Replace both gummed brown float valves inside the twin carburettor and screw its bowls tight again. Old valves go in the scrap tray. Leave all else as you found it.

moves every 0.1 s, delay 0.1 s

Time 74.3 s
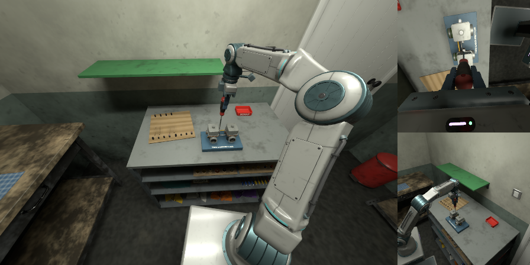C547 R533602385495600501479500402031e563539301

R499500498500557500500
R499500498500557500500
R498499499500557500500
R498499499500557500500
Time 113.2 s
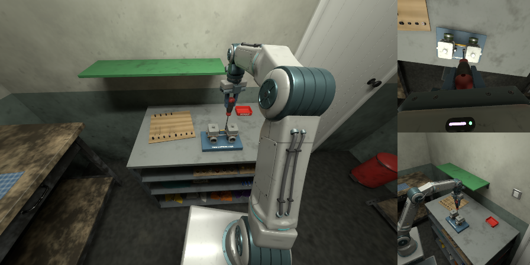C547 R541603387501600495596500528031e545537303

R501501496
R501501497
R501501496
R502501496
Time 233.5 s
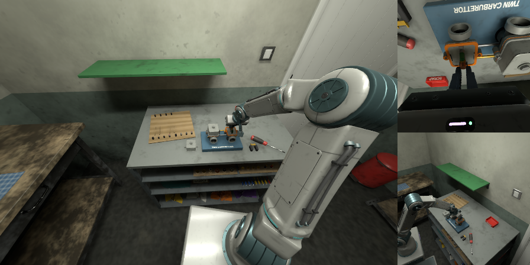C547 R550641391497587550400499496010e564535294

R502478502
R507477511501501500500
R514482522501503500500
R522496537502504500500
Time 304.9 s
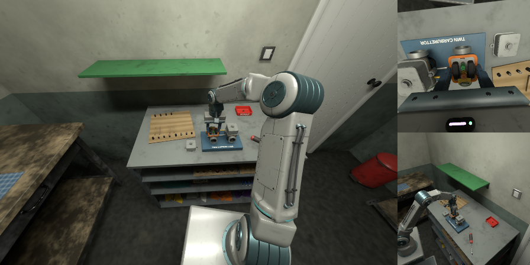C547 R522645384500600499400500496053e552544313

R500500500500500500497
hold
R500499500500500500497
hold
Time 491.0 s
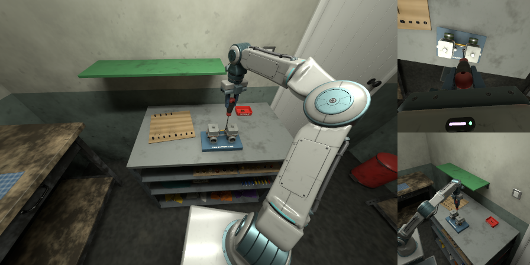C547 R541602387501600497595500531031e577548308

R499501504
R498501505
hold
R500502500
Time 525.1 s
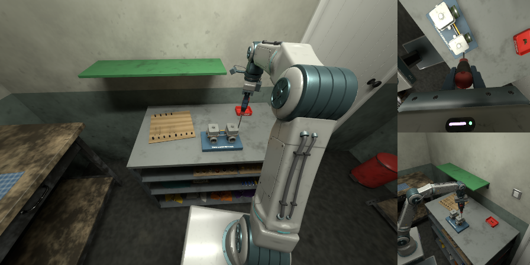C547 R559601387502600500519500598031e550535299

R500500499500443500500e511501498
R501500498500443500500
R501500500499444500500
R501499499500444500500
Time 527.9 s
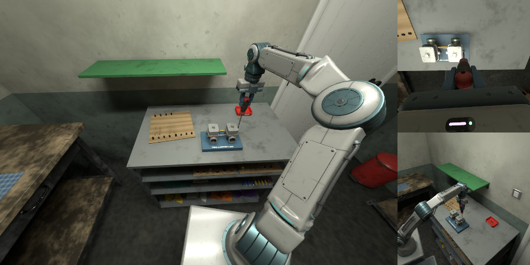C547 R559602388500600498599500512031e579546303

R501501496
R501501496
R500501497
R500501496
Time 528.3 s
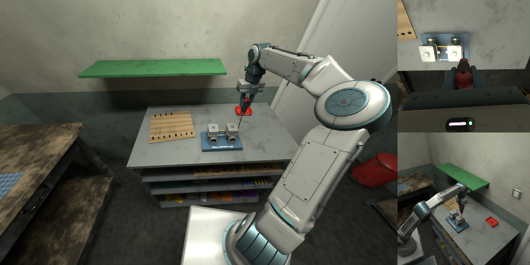C547 R559602387500600499599500512031e579545302

R500501495
hold
R500502501
R500503505
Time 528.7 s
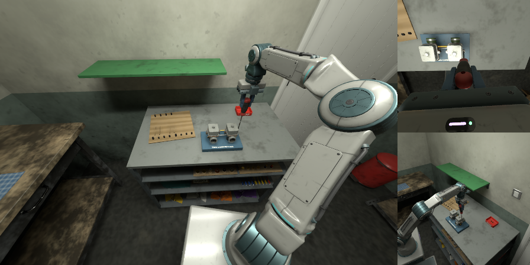C547 R559602386500600501599500512031e579544300

hold
R499502502
hold
hold
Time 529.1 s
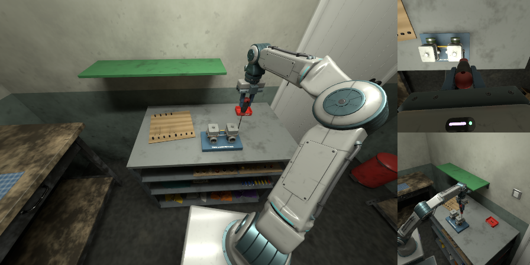C547 R559603388501600498599500512031e579546303

R502501501500524501500
R502501499501547501500
R501501499501557500500
R499501500500558499500
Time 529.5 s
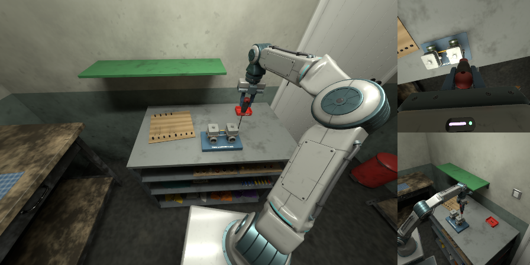C547 R560603387499600498598501479031e577544302

R501501501499558500500
R500501500500558500500e490494496
R500501498501558500500
R500501500500557500500
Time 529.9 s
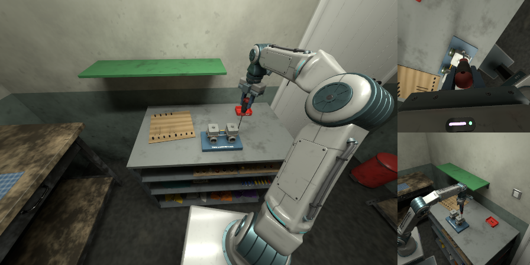C547 R560603387499600499548500412031e571541300

R500501500500557500500
R499501500500558500500
R499501498501558500500
R499501500500557500500
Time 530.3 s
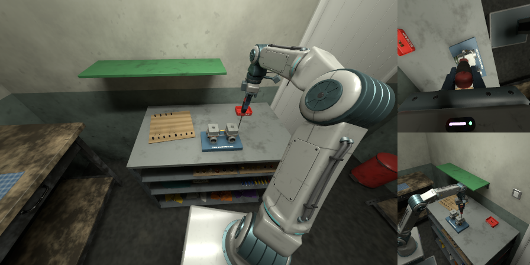C547 R560603386499600500456500410031e564537298

R499501500500557500500
R499501500500558500500
R499501501500558500500
R499501501500557500500
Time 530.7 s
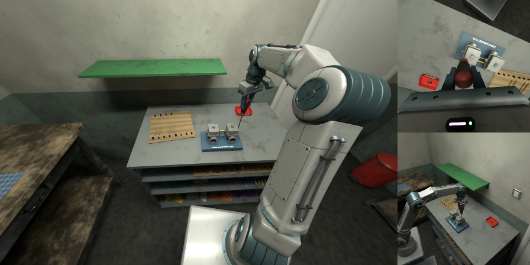C547 R560603386499600501407500464031e560536298

R499501501500557500500
R499501500501558500500
R499501501500558500500e493499501
R499501501500558500500
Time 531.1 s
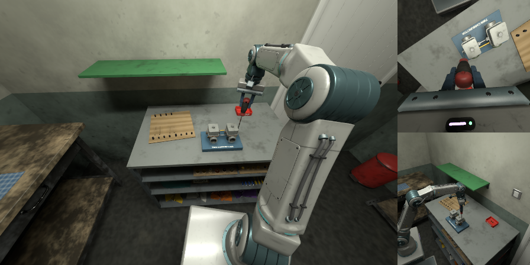C547 R559603386501600501417500555031e555535298

R500501502500558500500
R500501502500557500500
R500501502500557500500
R499501502500558499500
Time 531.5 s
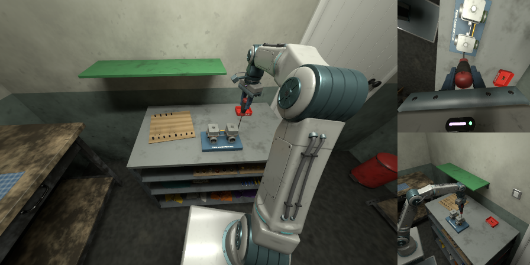C547 R559603387501600499486501599031e551536300

R499501502500558499500
R501501502500557500500
R501501500501557500500
R501501500501558500500e496501501
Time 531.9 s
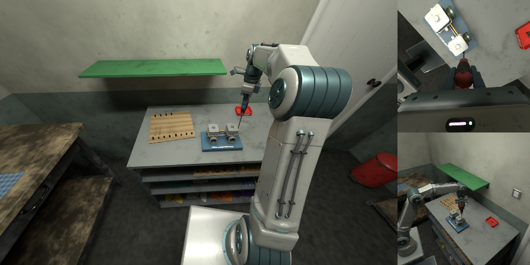C547 R559603387501600498557501582031e549536301

R501501501500558500500
R501501501500553500500
R501497500500529500500
R500493501500500500500
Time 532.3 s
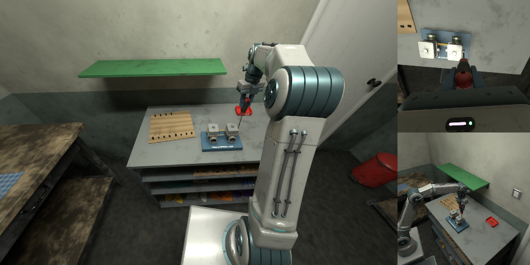C547 R560603387500600498599500514031e546536302

R499493501500472500500
R499497500500453500500
R499499499500445500500
R499499499500444500500
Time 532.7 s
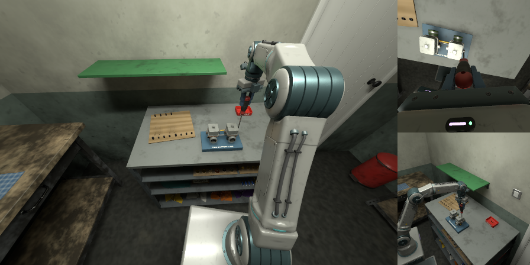C547 R559601388501600498590500543031e547536301

R499500499500444500500
R499500498500443500500
R500500498500443500500
R500499499500443500500e511499496
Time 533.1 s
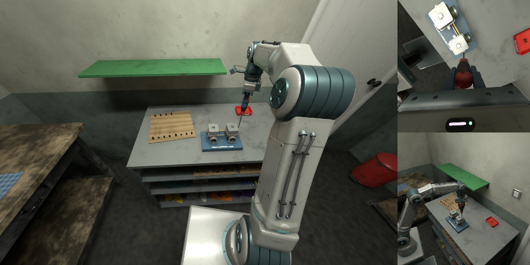C547 R559601387502600499519500598031e550535299

R500499499500443500500
R501500498500444500500
R500500498500444500500
R501500499500443500500
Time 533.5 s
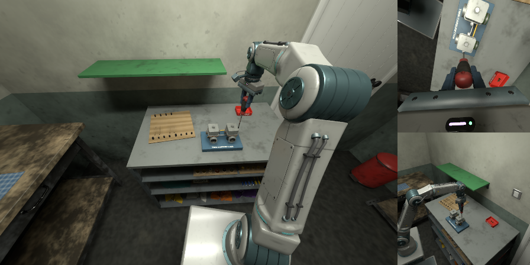C547 R559601387502600501449500586031e553535298

R502500501499443500500
R502500501499443500500
R501499500500443500500
R501499500500443500500
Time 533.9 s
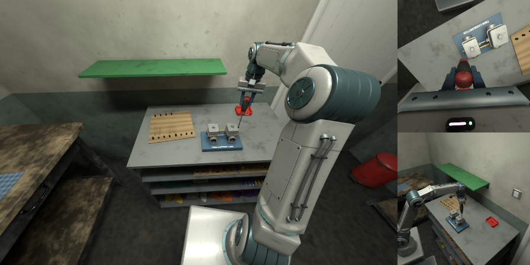C547 R559601387500600501402500519031e557536298

R501500500500443500500
R501500501500443500500e514503500
R501500500500443500500
R501499500500444500500
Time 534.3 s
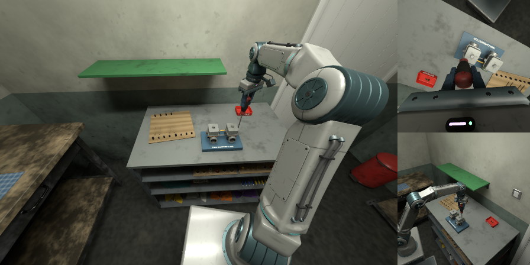C547 R560601387499600501420500440031e562537298

R500500501500444500500
R500500501500443500500
R500500501500443500500
R500500502500443500500
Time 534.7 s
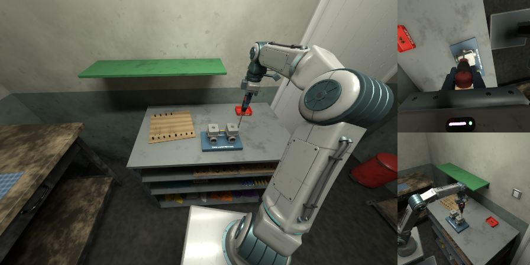C547 R560601387499600500502500400031e568539300

R500499502500443500500
R500500501500443500500e516509504
R499500500500443500500
R499500500500444500500
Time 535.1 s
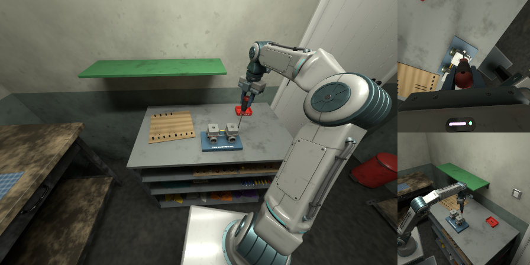C547 R560601388499600499569499427031e572542301

R498499500500444500500
R498500500500447500500
R501502501500466501500
R502504500
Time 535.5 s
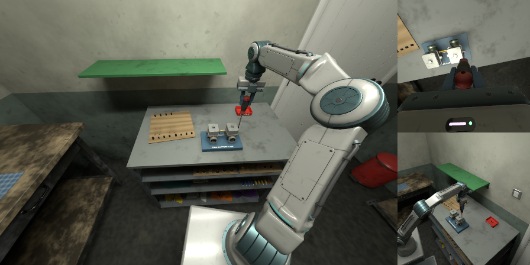C547 R559601388500600499600500500031e577545302

R500504499500498500500
R499503499
R499502499
R500501498
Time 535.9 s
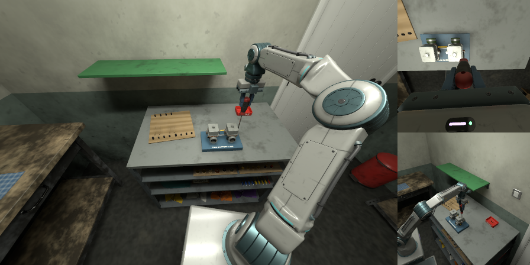C547 R559602388500600498599500511031e579545302

R501501496
R501501496
R500501496
R500501496
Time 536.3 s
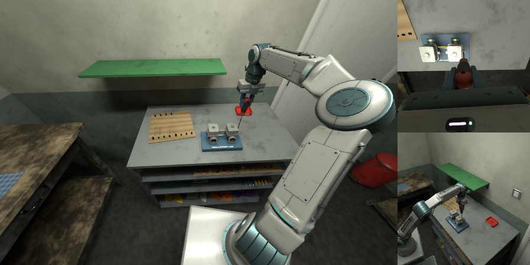C547 R560602387500600500599500511031e579544301

R500501496
R501501496
R500502500
R499503504
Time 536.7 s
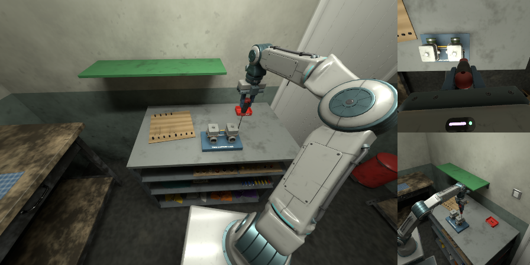C547 R560602386500600501599500511031e579544300

R499503504
hold
hold
hold
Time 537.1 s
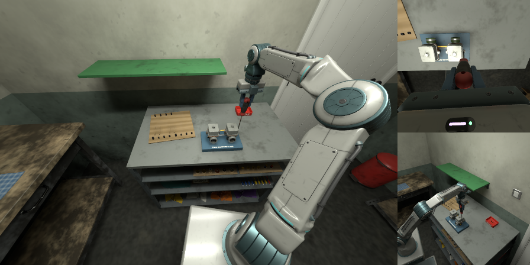C547 R559603387500600498599500511031e579545302

R500501500500524500500
R501501500500547500500
R501501500500557500500
R501501501499558500500
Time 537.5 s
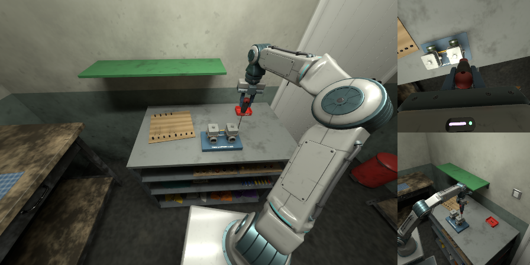C547 R560603387500600499598500478031e576543301

R501501501499558500500
R501501499500558500500e489493496
R501501499500557500500
R500501499500557500500
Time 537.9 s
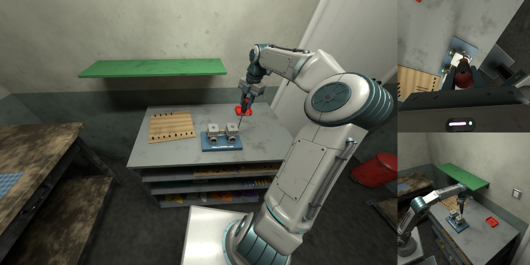C547 R560603387498600499547500412031e571540300

R500501499500558500500
R498501499500558499500
R499501499500557500500
R499501500500557500500
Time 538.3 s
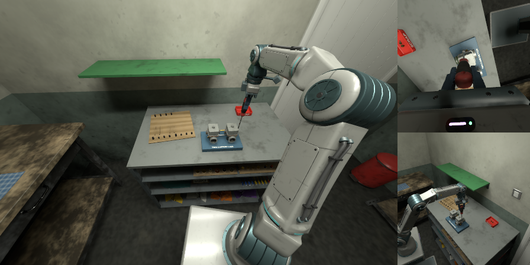C547 R560603386499600501456500410031e563537298

R499501500500558500500
R498501500500558500500
R498501501500558500500
R499501501500557500500e493499500
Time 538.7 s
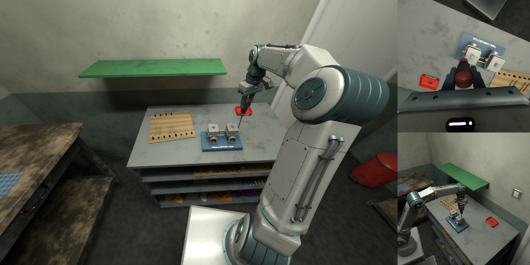C547 R560603386500600501407500464031e559536298

R499501501500557500500
R499501500501558500500
R499501500501558500500
R499501502500557500500
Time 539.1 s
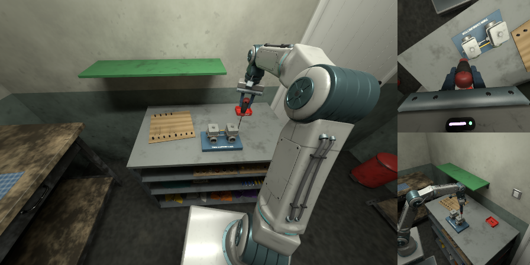C547 R559603386501600501411501547031e555535298

R499501502500557500500
R500501502500558500500
R500501501501558500500
R500501501501558500500
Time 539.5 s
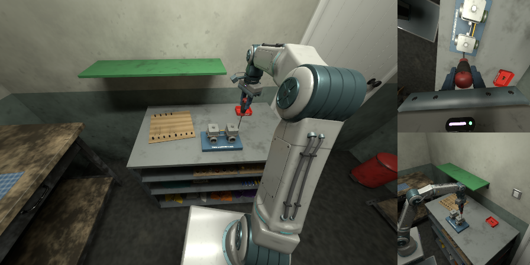C547 R559603387502600500476501597031e552535299

R501501502500558500500
R501501502500557500500
R501501502500557500500e496501502
R500501500501558499500
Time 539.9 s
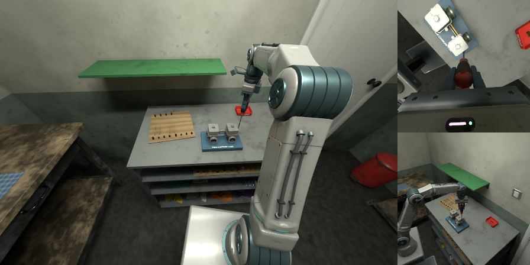C547 R559603387501600498566501575031e548536301

R502501501500558500500
R501501501500553500500
R500497501
R499493501500501499500
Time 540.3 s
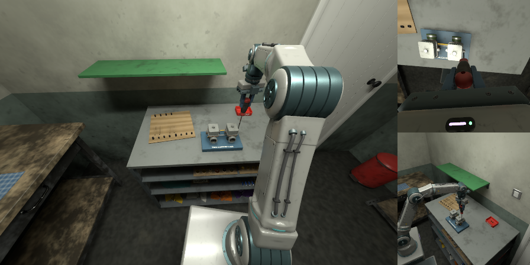C547 R560603387500600498599500513031e546536302

R500492499501474500500
R500497498501456500500
R499499498500448500500
R499500500499447500500
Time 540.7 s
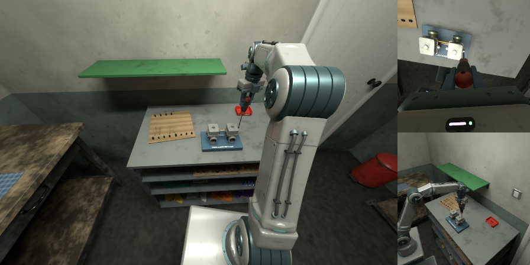C547 R559601387501600499592500540031e546536301

R499500499500447500500
R500500499500447500500
R499499498500447500500
R500500498500447500500e510499497
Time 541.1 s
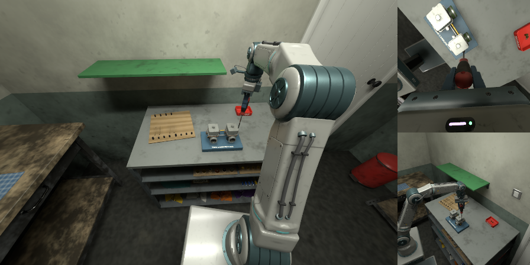C547 R559601387502600500528500596031e549535300

R500500498500447500500
R501499498500447500500
R500499500499446500500
R501500500499446500500
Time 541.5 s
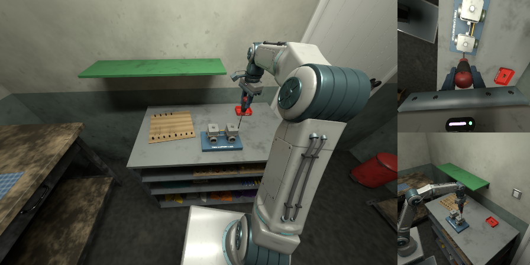C547 R559601386502600501460500592031e552535298

R501500499500447500500
R500500499500447500500
R501499499500447500500
R501500499500451500500
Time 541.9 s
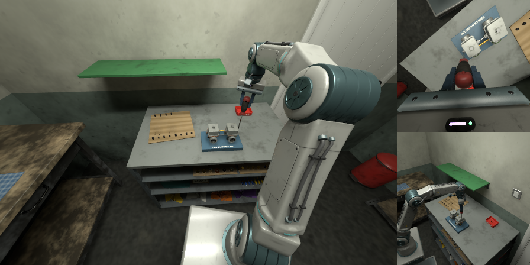C547 R559601386501600501404500527031e556535297

R501502499500469500500
R500503499500488500500
R500504500
R500503501
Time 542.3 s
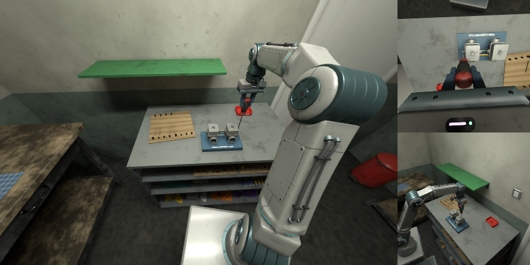C547 R560602386500600501401500490031e558535297

R500502502
R500501503
R500501504
R500501504
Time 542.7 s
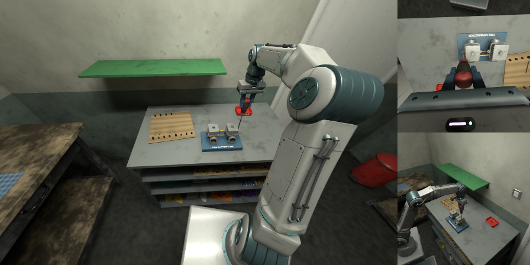C547 R560603386500600500401500490031e558536298

R500501504
R500501505
R499501505
R499501505
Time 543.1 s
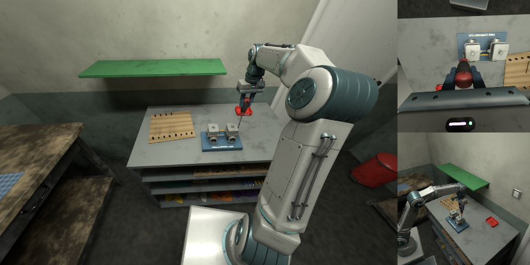C547 R560603387500600499401500490031e558537300

R500502500
R501503496
hold
hold
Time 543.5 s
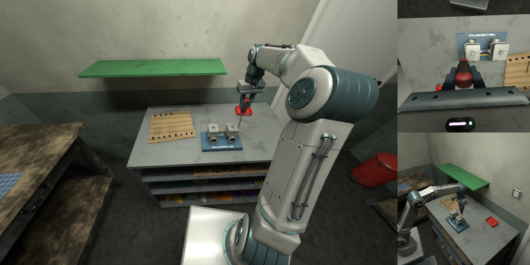C547 R560603386500600501401500490031e558536298

hold
R500501500
R500501499501503500500
R500501501500523500500
